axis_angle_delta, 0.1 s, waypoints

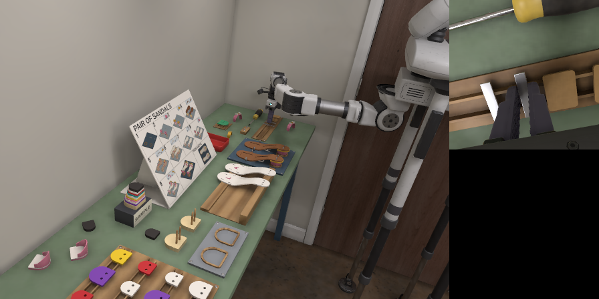R 748 -252 26, 1 0 -100, 0 -100 0, 11. Base. Camera 373 1486 761, 29 -83 -47, -92 -38 11

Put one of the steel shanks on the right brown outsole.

position: 0.0 0.2 -0.1; rotation: 0.87 0.49 0.05 0.9; gripper: 0.9
base: 0.1 0.0 0.0
